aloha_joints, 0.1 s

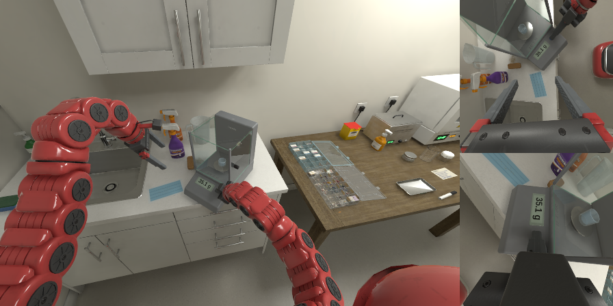R joints -20 6 27 27 49 -24 -19, 688 -66 79, 67 27 -69, 65 -65 38, 0. L joints 57 31 -34 11 17 -37 111, 698 121 312, 30 -32 -90, -95 -4 -30, 80. Torso joints 788. Camera 168 -16 753, 74 -15 -66, -20 -98 0
[0.990, 0.536, -0.598, 0.188, 0.302, -0.646, 1.935, 1.00, -0.344, 0.100, 0.463, 0.467, 0.850, -0.414, -0.340, 0.00, 0.788]

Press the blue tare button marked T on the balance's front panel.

[0.992, 0.535, -0.600, 0.189, 0.301, -0.647, 1.936, 1.00, -0.307, 0.106, 0.461, 0.489, 0.860, -0.437, -0.304, 0.01, 0.788]
